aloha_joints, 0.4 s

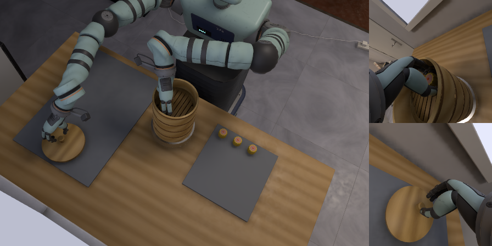R joints 113 41 -91 38 -120 73 -151, 801 -245 889, 0 1 -100, 93 -37 0, 28, tips 12 19 104, 18 60 106, 4 59 105. L joints 143 38 -96 89 136 -121 159, 560 27 999, 0 0 -100, -73 -68 0, 37, tips 12 -15 104, 18 -64 105, 3 -64 105. Torso joints 110. Base. Camera 1006 289 1916, -41 -17 -89, -50 86 7
[2.488, 0.662, -1.684, 1.559, 2.367, -2.119, 2.778, 0.46, 0.012, -0.015, 0.104, 0.018, -0.064, 0.105, 0.003, -0.064, 0.105, 1.967, 0.724, -1.585, 0.671, -2.091, 1.274, -2.638, 0.35, 0.012, 0.019, 0.104, 0.018, 0.060, 0.106, 0.004, 0.059, 0.105, 0.110, 0.000, 0.000, 0.000]

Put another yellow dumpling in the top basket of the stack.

[2.583, 0.690, -1.656, 1.460, 2.497, -2.240, 2.713, 0.47, 0.012, -0.015, 0.104, 0.018, -0.064, 0.105, 0.003, -0.064, 0.105, 1.970, 0.726, -1.586, 0.675, -2.092, 1.276, -2.638, 0.35, 0.012, 0.019, 0.104, 0.018, 0.060, 0.106, 0.004, 0.060, 0.105, 0.109, 0.000, 0.000, 0.000]
